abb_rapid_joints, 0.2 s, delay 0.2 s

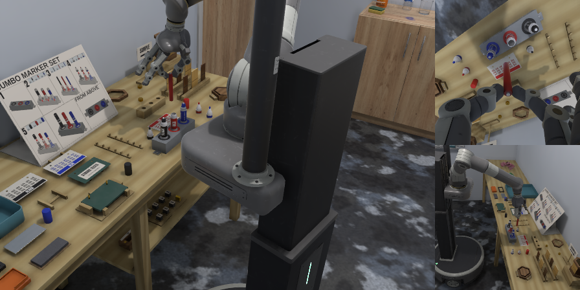R joints 74 49 67 109 -76 60 -65, 582 -219 1048, 19 -4 -98, 35 93 3, 10, tips 0 -17 176, 30 103 172, 0 16 178, -30 106 171. Torso joints 862. Camera -494 801 1717, 53 -64 -55, -75 -66 4
MoveAbsJ [73.5,49.0,67.3,108.6,-75.5,60.1,-65.0], vmax, fine, tool0;
g_MoveTo 10.4;
Set_thumb [0.0,-17.3,175.8];
Set_index [30.3,103.1,172.2];
Set_middle [0.0,16.4,178.0];
Set_ring [-30.3,106.0,171.1];
Set_torso [861.5];

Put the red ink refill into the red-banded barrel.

MoveAbsJ [77.5,46.9,68.9,116.7,-75.1,56.3,-63.7], vmax, fine, tool0;
g_MoveTo 0.0;
Set_thumb [0.0,-12.9,173.8];
Set_index [30.3,103.5,171.7];
Set_middle [0.0,8.6,175.0];
Set_ring [-30.3,105.9,171.2];
